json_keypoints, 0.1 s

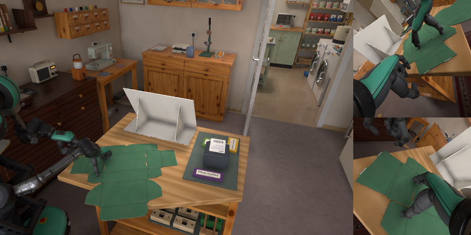R 555 -50 15, 9 1 -100, 6 100 2, 96, tips 15 -9 123, 21 106 124, 4 106 125, -13 107 122, -28 104 102. L 406 53 27, 25 2 -97, -96 -8 -25, 28, tips 16 -17 106, 16 -76 108, 6 -43 74, -10 -40 66, -22 -39 60. Base. Camera 801 -950 791, 11 86 -49, 99 -11 3
{"right": {"points": [544.1, -51.3, 134.6, 551.3, -108.0, 14.2, 558.7, 7.7, 16.1], "thumb": [15.1, -9.2, 122.7], "index": [21.0, 105.9, 124.2], "middle": [4.3, 106.1, 125.5], "ring": [-12.5, 106.7, 121.6], "little": [-28.1, 104.4, 102.2]}, "left": {"points": [376.0, 51.1, 143.2, 383.0, 51.6, 21.1, 428.9, 55.4, 33.0], "thumb": [16.1, -17.3, 106.4], "index": [16.0, -76.4, 107.7], "middle": [6.3, -43.3, 74.0], "ring": [-9.9, -40.2, 66.2], "little": [-21.6, -39.2, 59.5]}, "base": [0.0, 0.0, 0.000]}

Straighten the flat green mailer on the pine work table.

{"right": {"points": [541.0, -51.4, 124.7, 547.7, -107.4, 3.9, 553.7, 8.4, 6.2], "thumb": [15.0, -8.2, 123.0], "index": [21.1, 105.6, 124.2], "middle": [7.2, 109.8, 124.8], "ring": [-12.6, 106.7, 121.6]}, "left": {"points": [377.2, 51.0, 142.6, 384.1, 51.5, 20.5, 430.0, 55.3, 32.4], "thumb": [16.0, -17.1, 106.2], "index": [15.7, -76.5, 107.7], "middle": [6.3, -42.8, 74.1], "ring": [-9.9, -39.4, 65.5], "little": [-21.2, -39.9, 59.5]}, "base": [-0.1, 0.1, 0.000]}
